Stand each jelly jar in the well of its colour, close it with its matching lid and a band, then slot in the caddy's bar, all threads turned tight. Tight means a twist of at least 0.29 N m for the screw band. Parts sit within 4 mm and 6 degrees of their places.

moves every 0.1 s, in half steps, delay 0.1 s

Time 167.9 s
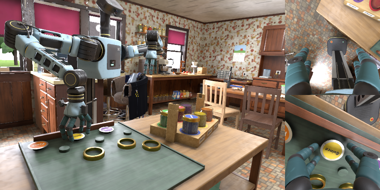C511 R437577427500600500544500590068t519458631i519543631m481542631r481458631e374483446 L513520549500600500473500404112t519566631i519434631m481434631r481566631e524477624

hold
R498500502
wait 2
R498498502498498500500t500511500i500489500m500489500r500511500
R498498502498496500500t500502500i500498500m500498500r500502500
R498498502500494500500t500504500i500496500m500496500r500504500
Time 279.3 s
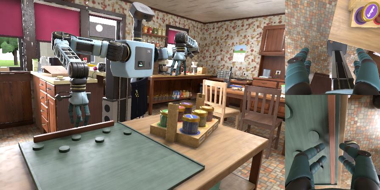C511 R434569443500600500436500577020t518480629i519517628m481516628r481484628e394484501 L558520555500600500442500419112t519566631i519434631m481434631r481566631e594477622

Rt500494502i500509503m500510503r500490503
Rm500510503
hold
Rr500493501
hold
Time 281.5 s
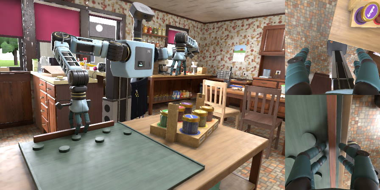C511 R434577443500600500436500577026t518479631i519521631m481521631r481478631e395485498 L558520555500600500442500419112t519566631i519434631m481434631r481566631e594477622

Rt500505500i500495500m500495500r500505500
Rt500505500i500495500m500495500r500505500
Rt500505500i500495500m500495500r500505500
Rt500505500i500495500m500495500r500505500
R500498504t500503500i500495500m500495500r500505500
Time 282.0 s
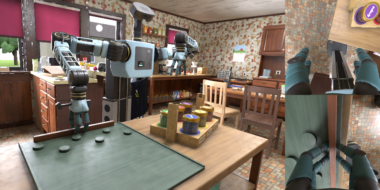C511 R434577443500600500436500577014t518486631i519515631m481515631r481485631e395485498 L558520555500600500442500419112t519566631i519434631m481434631r481566631e594477622

Rt500499500i500500499m500501500r500505500e500506500
Rt500510496i500485494m500486494r500513494
Rt500520490i500472485m500472485r500527485
Rt500526485i500462475m500462475r500535476
hold
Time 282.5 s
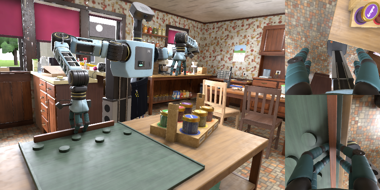C511 R434577443500600500436500577010t518488630i519514631m481514631r481488630e395485498 L558520555500600500442500419112t519566631i519434631m481434631r481566631e594477622

Rt500524487m500464476
R500494504t500523487r500533478
R506484504500498500500
R517468507
R541454511500498500500
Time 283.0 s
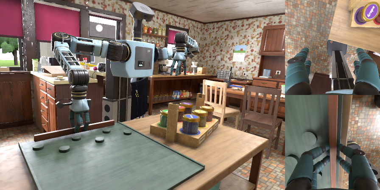C511 R434576443500600500436500577009t518488630i519514631m481514631r481488630e395485498 L558520555500600500442500419112t519566631i519434631m481434631r481566631e594477622

R572444521500496500500e503502492
R598440527500494500500
R613440530500492500500
R619440529
R619442529500494500500
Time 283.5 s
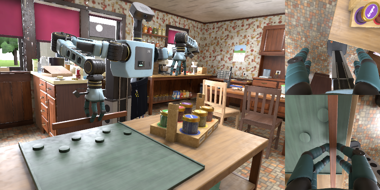C511 R455563448500600500433500574009t518488630i519514631m481514631r481488630e397485493 L558520555500600500442500419112t519566631i519434631m481434631r481566631e594477622

R619440531500494500500
R619440531502492498500
R619440531502492498500
R619440531500492498500
R619440531500492500500
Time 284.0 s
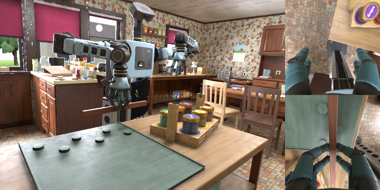C511 R478551453500600500429500571009t518488630i519514631m481514631r481488630e405487480 L558520555500600500442500419112t519566631i519434631m481434631r481566631e594477622

R619440531500494498500
R619440531500494498500
R619440531500494498500
R619442531500492500500e622502441 Le500500500
R621444533500492500500
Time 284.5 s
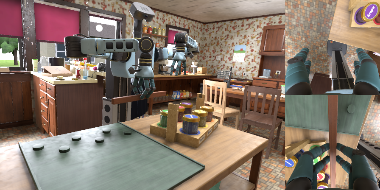C511 R506538459500600500425500567009t518488630i519514631m481514631r481488630e431491460 L558520555500600500442500419112t519566631i519434631m481434631r481566631e594477622

R621452533500492500500
R625466535500492498500
R629480534500492498500
R631492534500492498500
R629500532500492498500
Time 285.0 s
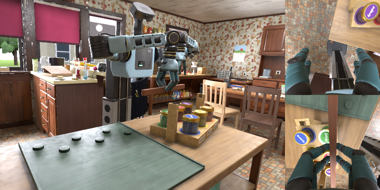C511 R534531466499600500422499562009t518488630i519514631m481514631r481488630e460490455 L558520555500600500442500419112t519566631i519434631m481434631r481566631e594476622

R627506532
R613514530500494496500t500522488m500463475
R588520523
R557520516498496498500
R527514508
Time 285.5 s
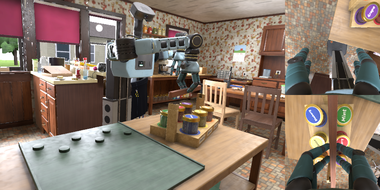C511 R557533472499600501419499559009t518488630i519514631m481513631r481488630e482490459 L559520556500600500442500419112t519566631i519434631m481434631r481566631e594476622

hold
hold
R498500500500500498500
hold
R498500498504500506500
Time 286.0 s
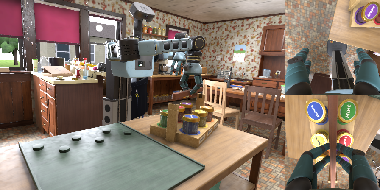C511 R558535472500600500419500559009t518488630i519514631m481513631r481488630e483491459 L558520555500600500442500419112t519566631i519434631m481434631r481566631e594476622

R498504494511498517500
R497508492516498527500
R500512494519500533500e554496526 Le500500500
R500512496516500527500e548490524
R500512500509500517500e531488518
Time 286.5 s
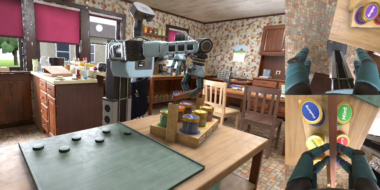C511 R558536470484598510420481557009t518488630i519514631m481513631r481488630e489491462 L559520555500600500442500419112t519566631i519434631m481434631r481566631e594476622

R500508504
R503504510
R505504512500500498500
R503506508502500496500
R502506502502500494500
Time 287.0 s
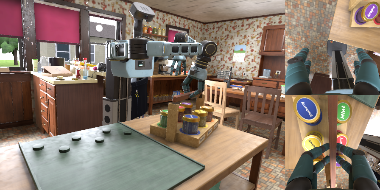C511 R558538471479597512421476556009t519488630i519514631m481514631r481488630e493489464 L558520555500600500442500419112t519566631i519434631m481434631r481566631e594476622

R504504500499500490500
R504502500491500483500
R500504502482500473500
R494506504478500472500
R494510502482500473500
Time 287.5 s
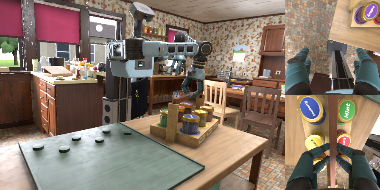C511 R558539471493600505419491558009t519488630i519514631m481513631r481488630e487490461 L558520556500600500442500419112t519566631i519434631m481434631r481566631e594476622

R496514502489500483500
R496518502
R498520502t500521489m500463474
R498520502
R498514502
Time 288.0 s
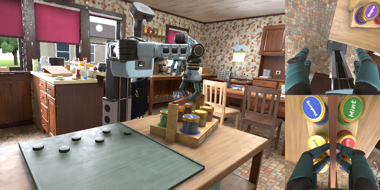C511 R558543471500600500418500558009t519488630i519514631m481513631r481488630e482491459 L559520555500600500442500419112t519566631i519434631m481434631r481566631e594476622

hold
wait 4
R498498500
R496500500
Ri500463474
hold
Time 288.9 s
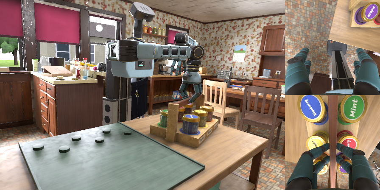C511 R558545471500600500418500558009t519488630i519513631m481513631r481488630e482492459 L558520556500600500442500419112t519566631i519434631m481434631r481566631e594476622

hold
R498498500t500511496i500479490m500479490r500519491
R498494502t500501500i500501500m500501500r500501500
R498492502t500498500i500502500m500502500r500498500
R498486502t500496500i500504500m500504500r500496500
R498472502t500489500i500509500m500510500r500489500
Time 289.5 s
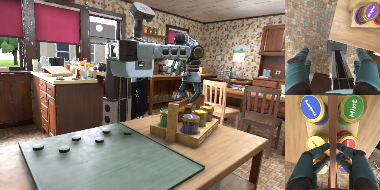C511 R558544471500600500418500558014t519486631i519516631m481516631r481486631e482491459 L559520555500600500442500419112t519566631i519434631m481434631r481566631e594476622

R496456502t500475500i500523500m500523500r500475500
R492432505t500474500i500525500m500525500r500474500
R483414509
R463406519t500492500
R444414530
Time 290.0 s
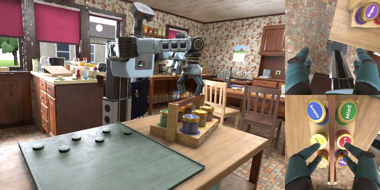C511 R557534472500600500418500558063t519459631i519539631m481539631r481461631e481488459 L559520555500600500442500419112t519566631i519434631m481434631r481566631e594476622

R425432540
R415452545
R423472540
R436486533
R461494521
